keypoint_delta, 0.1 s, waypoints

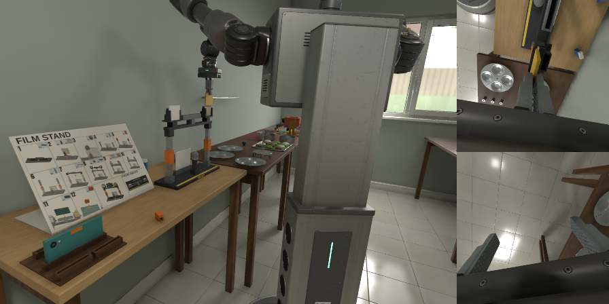R 525 48 1352, 0 100 0, -100 0 -4, 110. L -98 8 1330, 0 100 0, -90 0 44, 4. Camera 417, 1 23 97, 100 -4 0

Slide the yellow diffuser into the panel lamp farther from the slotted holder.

R500500499 L500504500504500497496500501
